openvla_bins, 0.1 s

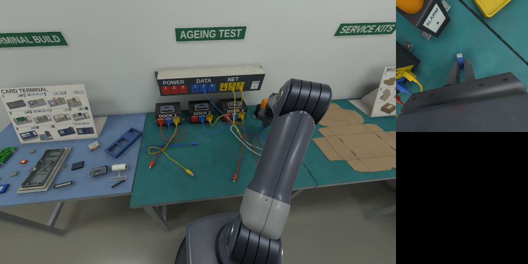R 389 -40 866, 16 42 89, 89 33 -32, 13. Base. Head -6 47. Camera 654, 0 -68 -73

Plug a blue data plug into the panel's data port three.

127 122 110 128 124 123 1 128 128 128 128 128
